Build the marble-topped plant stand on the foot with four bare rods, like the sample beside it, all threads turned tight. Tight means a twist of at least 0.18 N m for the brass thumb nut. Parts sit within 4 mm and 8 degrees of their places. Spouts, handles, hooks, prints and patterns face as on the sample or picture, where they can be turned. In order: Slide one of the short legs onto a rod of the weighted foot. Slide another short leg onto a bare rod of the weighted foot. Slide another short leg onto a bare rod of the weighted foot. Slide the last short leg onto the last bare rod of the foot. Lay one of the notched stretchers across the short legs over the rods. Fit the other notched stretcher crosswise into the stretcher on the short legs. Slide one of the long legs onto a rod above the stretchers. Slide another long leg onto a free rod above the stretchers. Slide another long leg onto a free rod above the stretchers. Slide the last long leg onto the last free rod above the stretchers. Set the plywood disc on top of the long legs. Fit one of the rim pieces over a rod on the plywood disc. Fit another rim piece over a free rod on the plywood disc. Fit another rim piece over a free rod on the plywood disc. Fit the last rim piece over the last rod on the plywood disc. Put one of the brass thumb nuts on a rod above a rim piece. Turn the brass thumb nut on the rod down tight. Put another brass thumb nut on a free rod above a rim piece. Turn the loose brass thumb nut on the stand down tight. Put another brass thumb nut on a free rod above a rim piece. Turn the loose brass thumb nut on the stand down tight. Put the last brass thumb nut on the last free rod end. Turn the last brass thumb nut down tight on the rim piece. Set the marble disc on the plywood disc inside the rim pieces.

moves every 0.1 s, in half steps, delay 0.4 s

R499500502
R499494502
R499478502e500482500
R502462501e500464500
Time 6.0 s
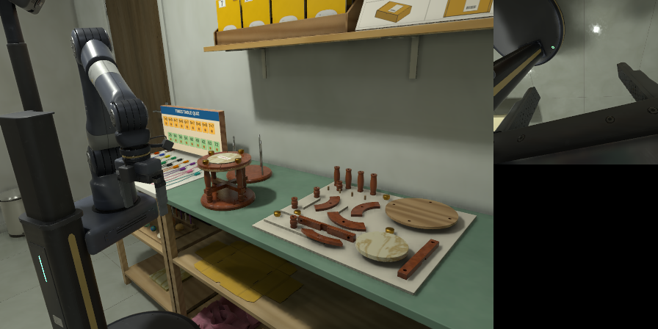C517 R430585447500600501586501449110e391485509

R502454501e500456500
R499456502e500458500
R499462502e501458498
R499478502e503472497
hold
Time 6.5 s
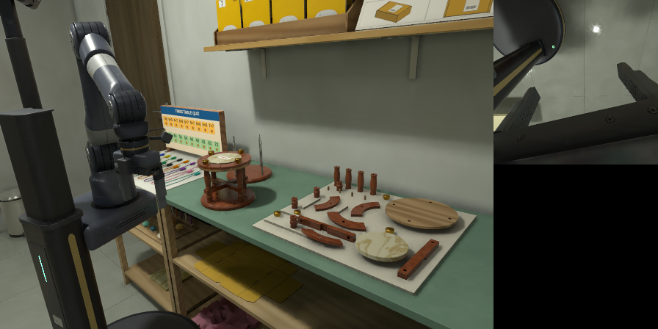C517 R430577447500600501586501449110e391479509

hold
hold
hold
hold
B499496498
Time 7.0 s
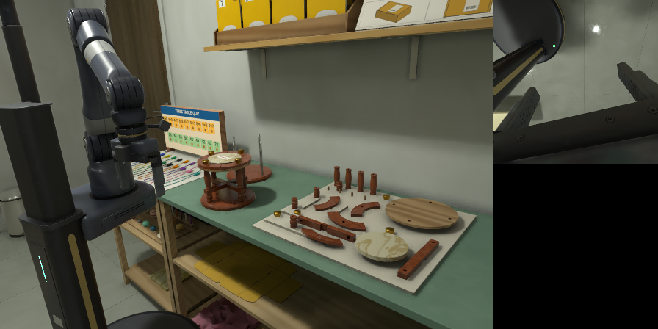C517 R430573447500600501586501449110e391473509

B497485494
R503500499 B494471489
B491458484
R505502497 B489448480
B487443477
B487441477
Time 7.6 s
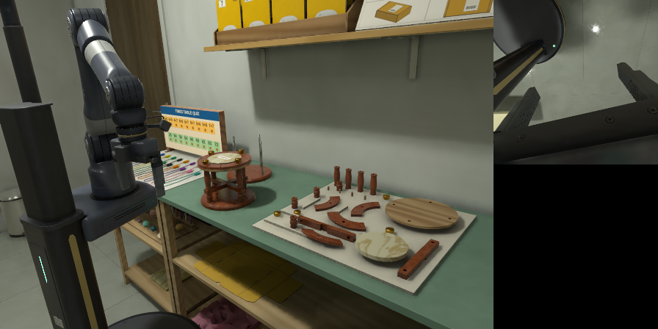C517 R433573442500600500585500447110e395473504

B488444478
B490451480
B492462484
B494475490
B497488496
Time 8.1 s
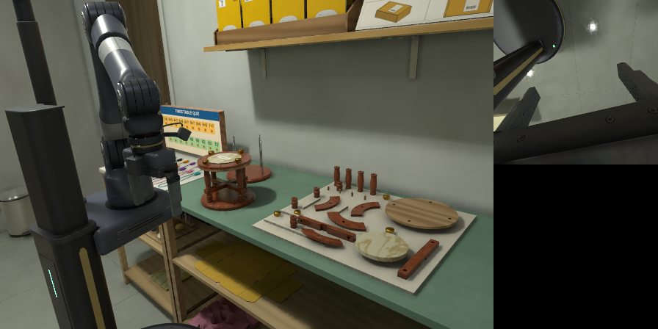C517 R450573413500600501580501440110e416473481

B499491497
B499482493
B497466487
B496453482
B495444479
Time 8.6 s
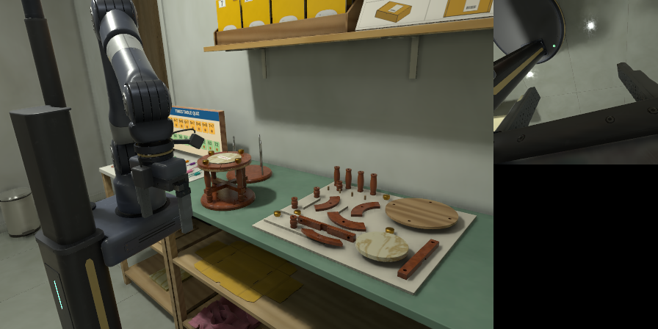C517 R454573404500600501578501438110e424473470

B495441478
B495441478
B495445479
B496453482
B497464486
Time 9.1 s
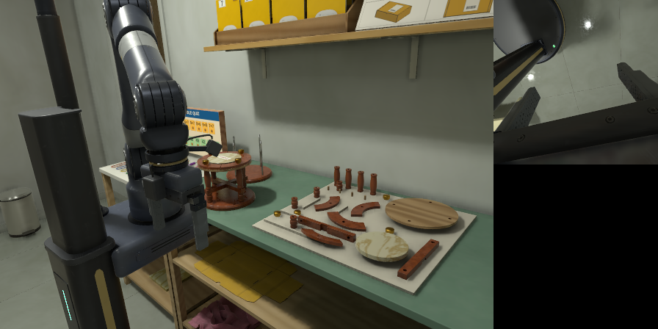C517 R467573383500600501574501433110e441473451

B498478492
hold
hold
hold
hold
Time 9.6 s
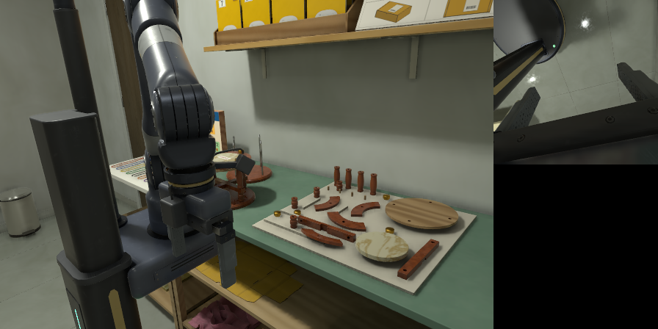C517 R477573363500600501570501428110e455473433

hold
hold
hold
E504501
E524504
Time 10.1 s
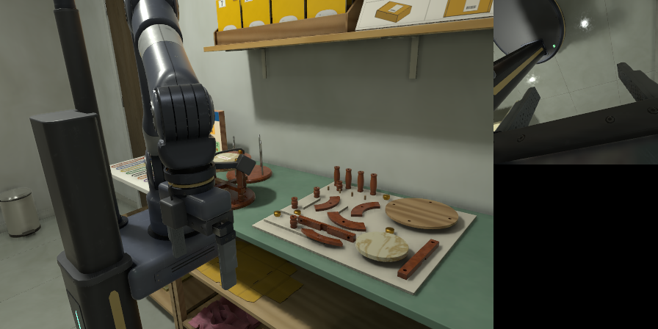C517 R477573363500600501570501429110e455473433

E553510
E580515
E590517
E578515
hold
hold
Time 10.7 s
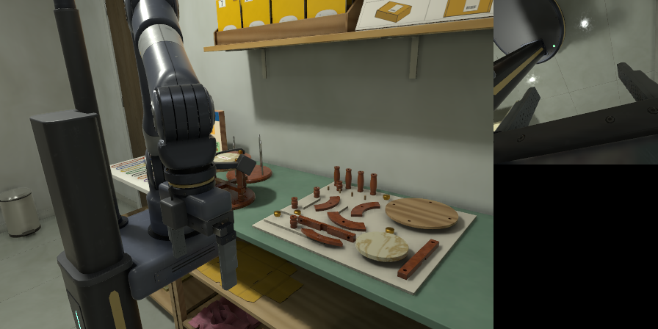C517 R477573363500600501570501428110e455473433

hold
hold
hold
hold
hold
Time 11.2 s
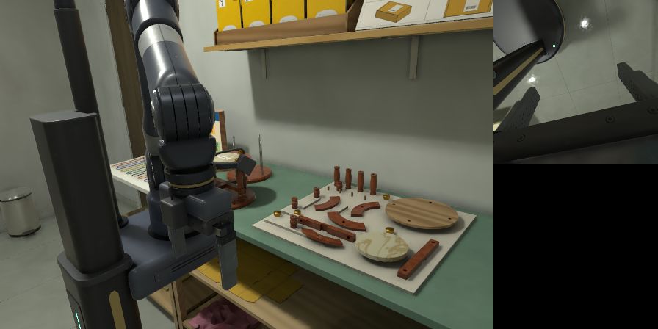C517 R477573363500600501570501428110e455473433

R501486503
R503476506
R510480527503496499500
R519492550507490500460
R531506583511484497460
R541518609514480496460
R546526624515478497460
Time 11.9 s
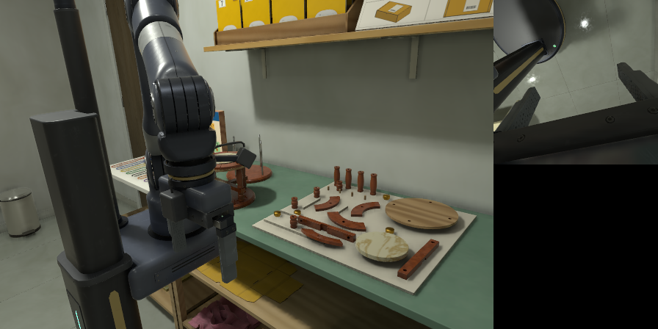C517 R478570365500600502571501429110e454472436

R548530625518476497460
R549534628518476497462
R547536627518476497500
R548538629518476497500
R548538629516478496500
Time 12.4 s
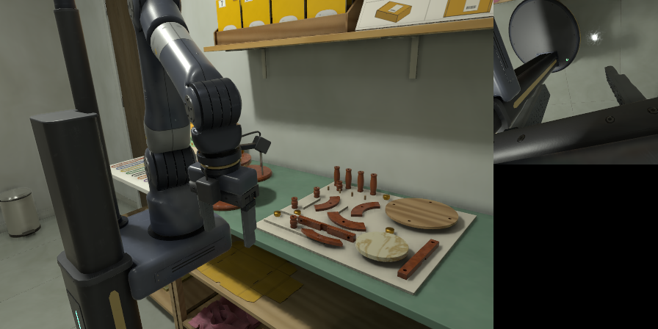C517 R488575393501599514583507444071e454470447

R547538627517478494500
R547538627519478495500
R546540628518476497500
R545540626518478497500
R546540628519478495500
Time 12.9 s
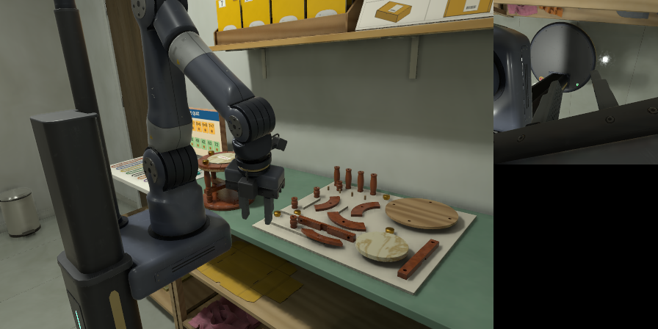C517 R500585427499596529593512465042e456470451

R545540626519478495500
R544540627518476497500
R544542627516478496500
R545542626517478494500
R545542626519478495500
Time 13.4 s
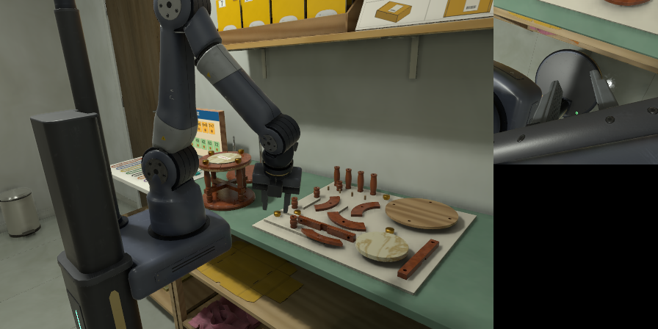C517 R512595461494590543598513487042e471473451

R543542625518478497500
R542542626516478496500
R542544626516478496500
R542544624518478497500
R540544623518480497500
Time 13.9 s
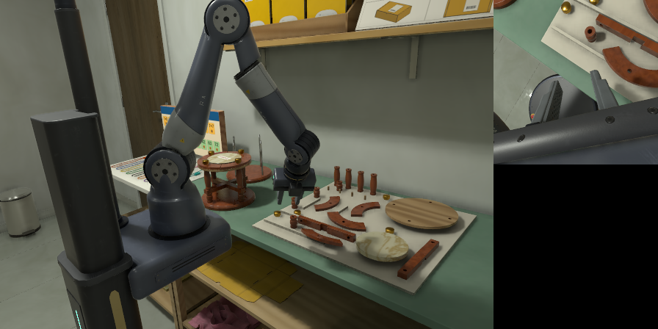C517 R523607495485583554599511511042e494482461

R538546622516480496500
R534546617516480496500
R529542602514484496500
R519532576511488497500
R509522544
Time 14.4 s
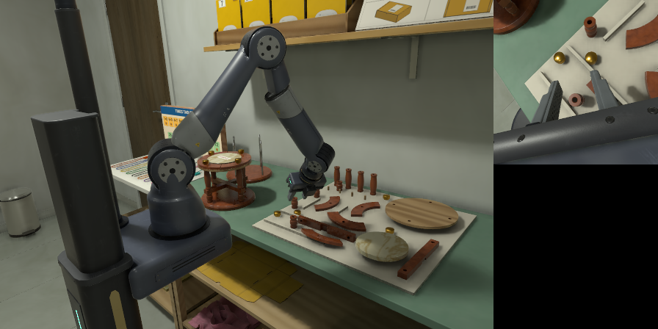C517 R534619528476575561595505532042e511499480

R503512518
R501502505503500499500
hold
hold
hold
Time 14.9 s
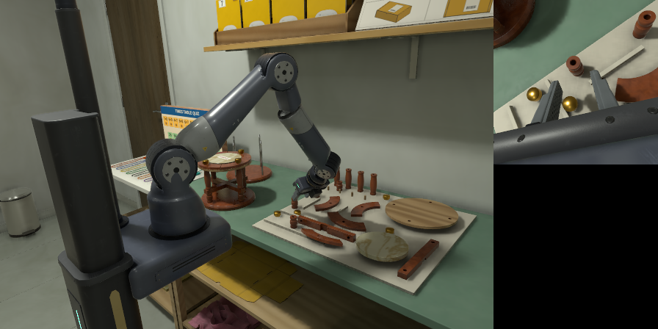C517 R538626545471571564591501541042e517511490

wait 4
R493506508
R487516515498500499500
R483524525
R481528528
R485528526
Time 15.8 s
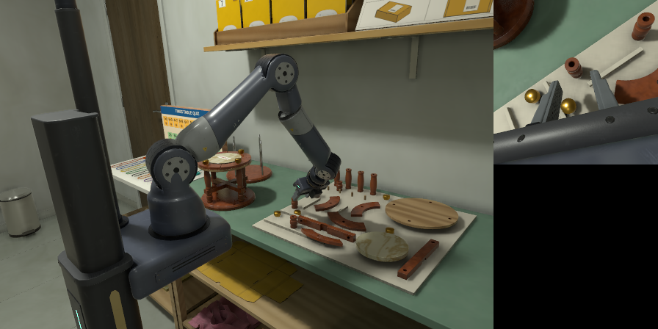C517 R538627546471571565591500541042e517512491

R488522521
R493518517
R492514514
R496506507
hold
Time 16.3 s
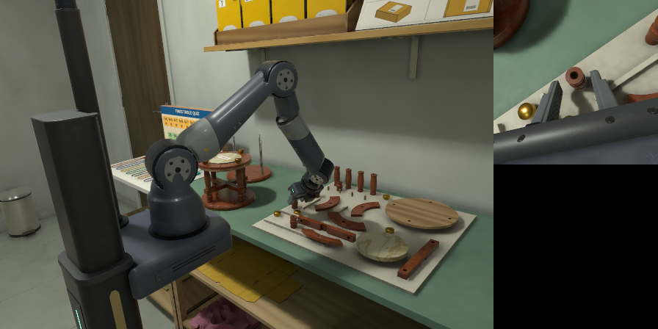C517 R534634552471571564591500541042e517516497

hold
R497500498500500500460
R498500499500500500460
R498498499500500500463
hold
hold
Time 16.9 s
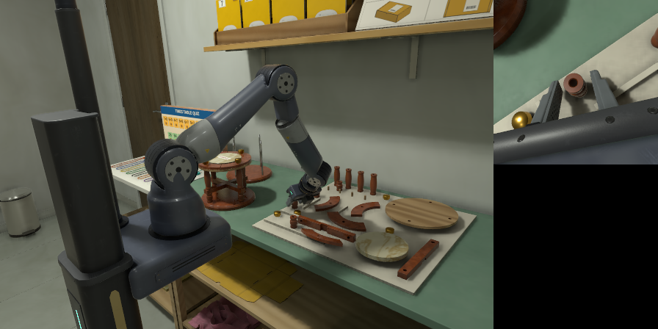C517 R533636554471571564591500541041e518518499

hold
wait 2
R498480499
R498458503
R492434526
R482418554
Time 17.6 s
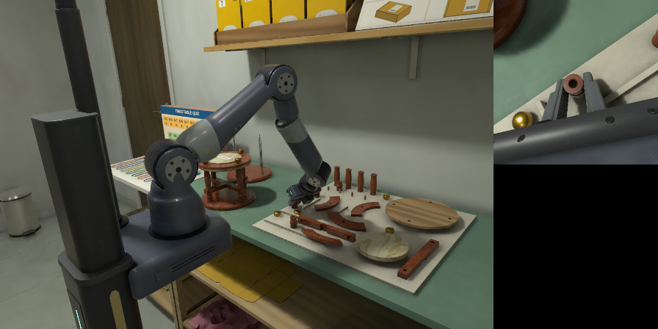C517 R533636554471571564591500541023e518518499

R474410584
R468414604502502501500
R466424614
R464430618
R464434622500502500500
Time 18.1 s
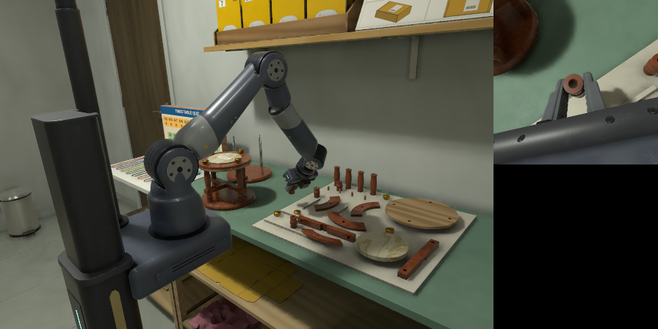C517 R530619565471572564591500541023e508507501

R464438622
R463444624
R463448624503502499500
R462452626
R462454626502502501500
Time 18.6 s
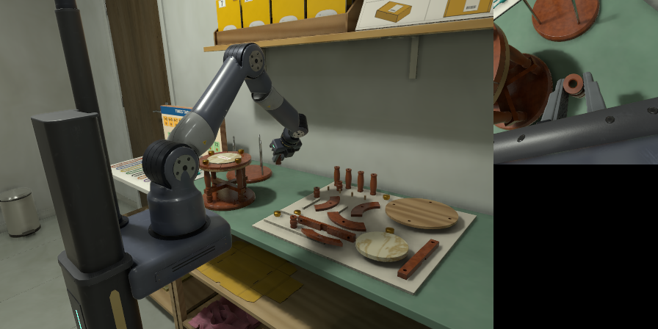C517 R520601598472572564592501539023e494503513

R463464620502502501500
R467476608
R477492575502502501500
R488504541
R495504516
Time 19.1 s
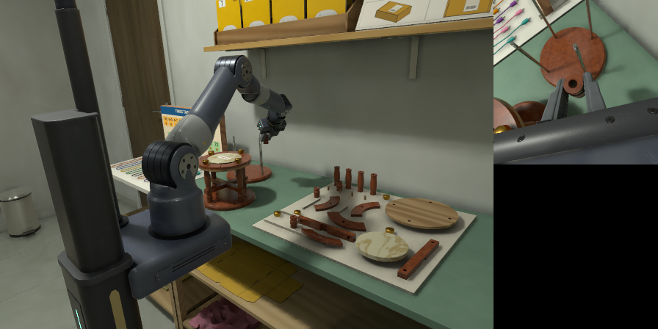C517 R510589632473572564592501538023e487514527

hold
R502498497
hold
hold
hold
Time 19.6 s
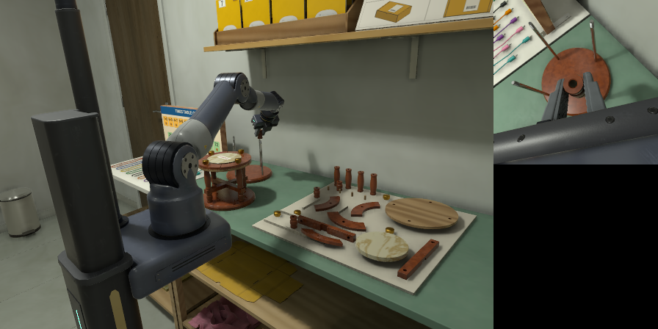C517 R507589644473571565593501537023e485523534

hold
R502498497
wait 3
R499500497
R499504497
R500508500501500498500
R500508500
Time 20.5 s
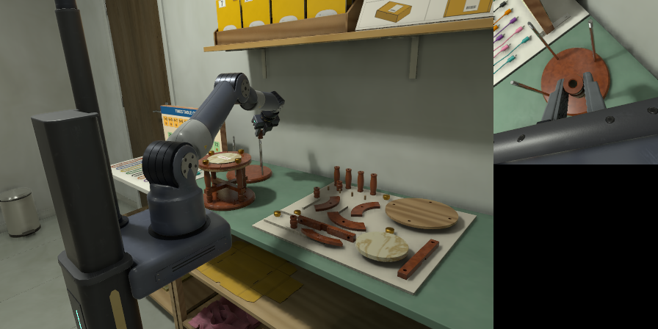C517 R507589644473571565593501537023e485523534

R498508499
R499508497
R499508497
R501508498
R501510498
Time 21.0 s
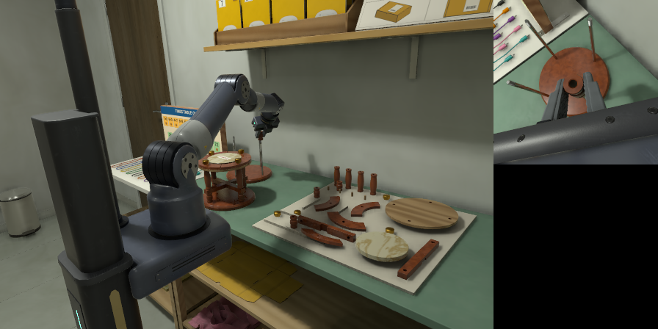C517 R507591645474571565593500537023e485524534

R501510498
R500508496
R500508496
R499508497
R499506497
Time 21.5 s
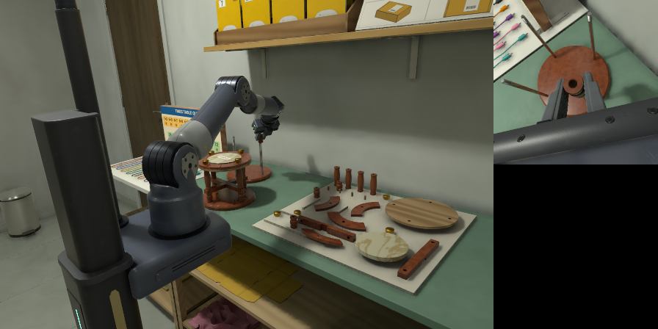C517 R507594645474571565593500537023e486526535

hold
hold
hold
R499512497
R499532497
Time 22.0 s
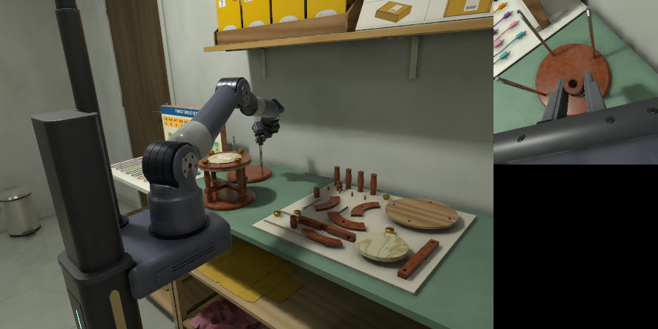C517 R507597645474571565593500537023e486527535

R499556497
R501572498
R501582498
R502584497
R500582496
R499576497
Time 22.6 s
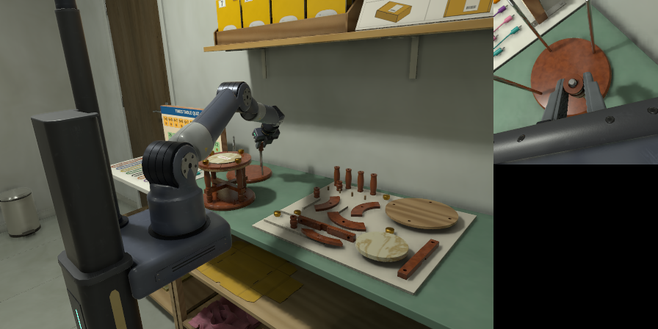C517 R507608645474571565593500538023e487533537

R499560497
R499540497
R501518498
hold
hold
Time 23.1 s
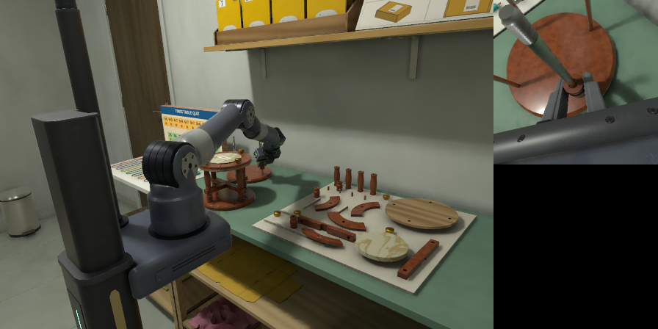C517 R507629645474571565593500538023e488547540

hold
hold
hold
R499496497
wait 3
R504498493
R509498489
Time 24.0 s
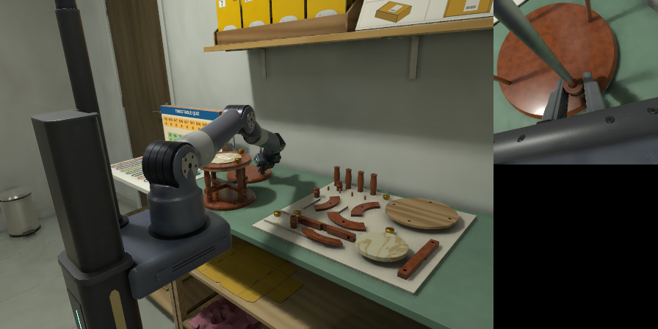C517 R507632645474571565593500537023e488549540

R512496486
R518496481
R525498473
R532498468
R542498460
R547496455
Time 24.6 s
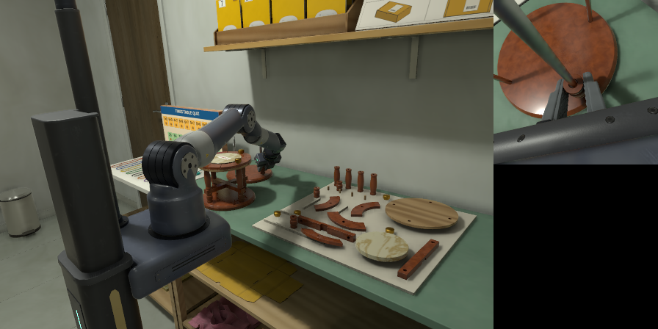C517 R508632644473571565593500538023e489548539

R548496454
R545498454
R545496454
R547496451
R545496450
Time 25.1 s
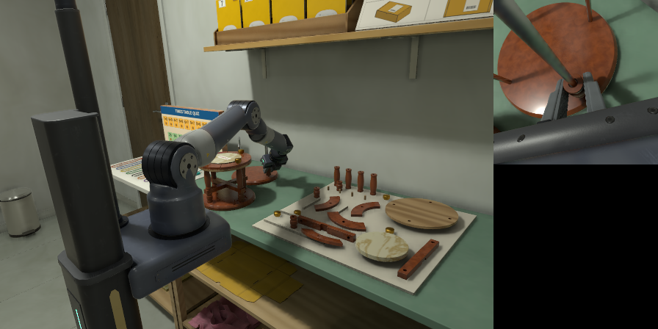C517 R517632635473571565593500538023e495545536

R543498449
R543496449
R539496449
R538496446
R535496444
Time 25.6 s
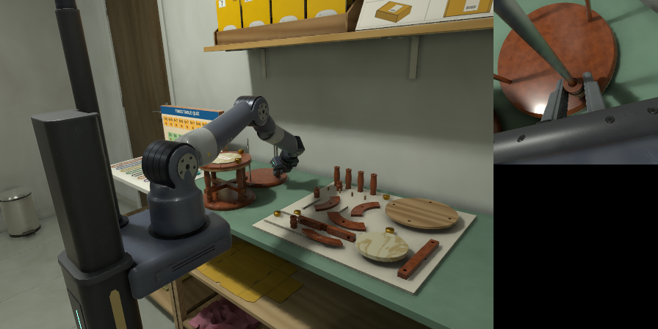C517 R526632625473571566593500538023e501541530

R533498443
R530498441
R523498440
R518496437
R508496438
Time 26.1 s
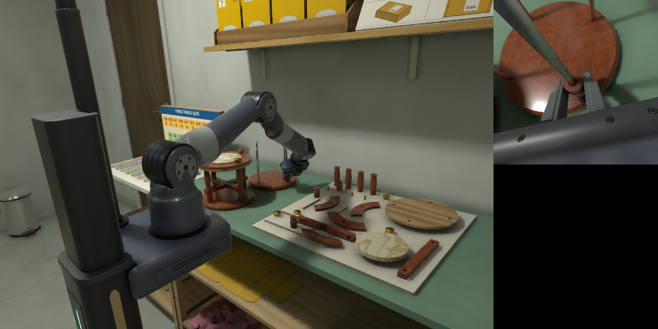C517 R535632613473570566593500537023e507537524

R503498439
R495498441
R489498443
R485498450
R482498459
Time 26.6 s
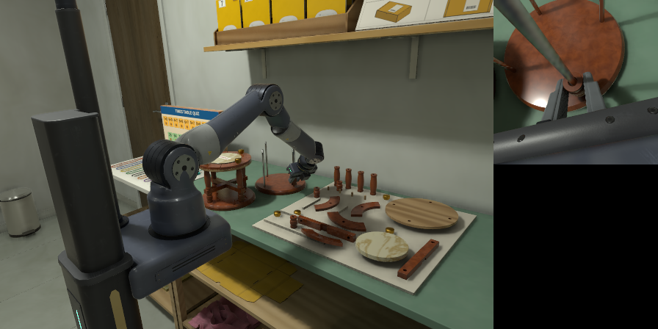C517 R539631598474570566593500537023e510530517

R482500471
R484500477
R484500479
R487498483
hold
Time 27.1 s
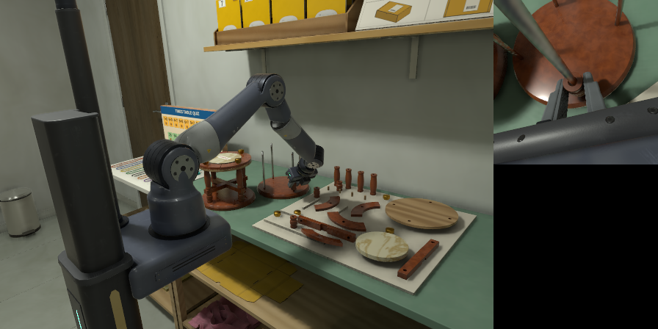C517 R536631586474571566593500537023e511523513

hold
hold
R491500492
R484500491
R486502492
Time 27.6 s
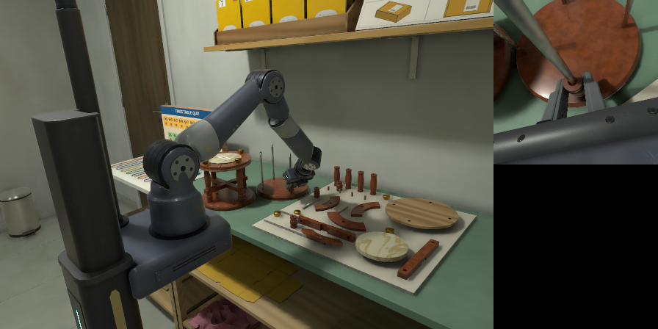C517 R534631584474571566593500537023e510522512

R491504495
R496506500
R497508501
R497506501
R497504501500500500518
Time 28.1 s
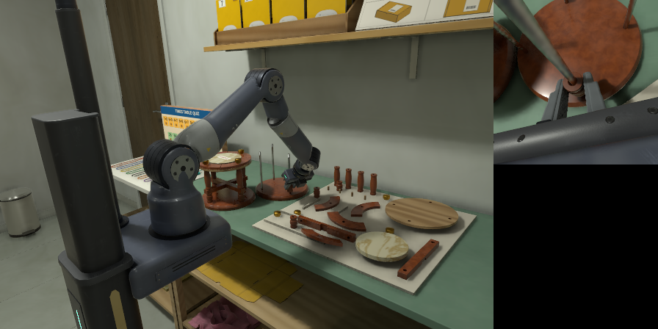C517 R532631583474571566593500537023e510521512

hold
hold
hold
hold
hold
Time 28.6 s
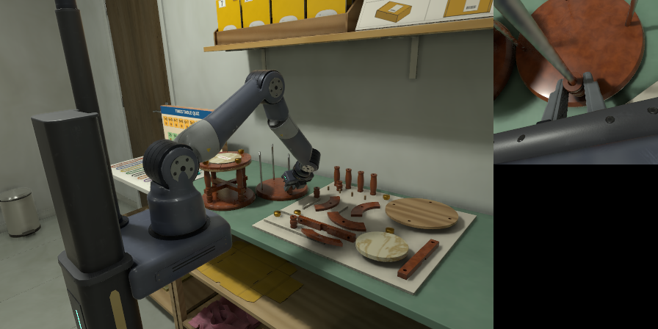C517 R532633583474571566593500537030e510522513

hold
R505494487
R512488472
R532476454500498500500
R552468442497498498500
R578464446494498499500
R596466458492496498500
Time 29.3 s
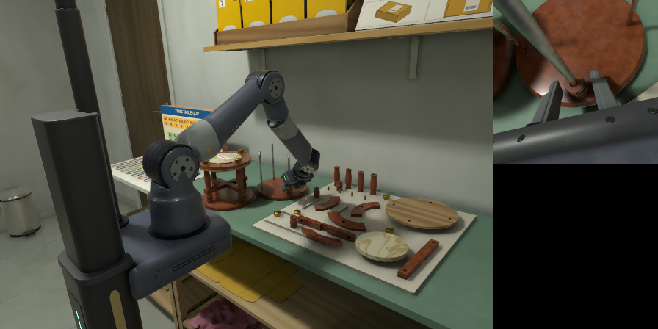C517 R533632581474571565593500537041e511521511

R596480474490496497500
R582492485490496497500
R551506495
R527514497
R507510500
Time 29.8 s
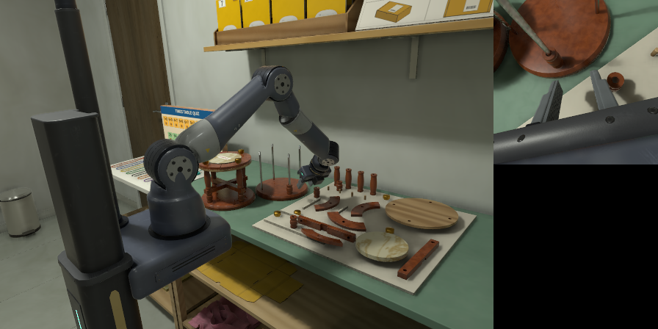C517 R552625569473574561592500540041e518521502

hold
hold
hold
hold
hold
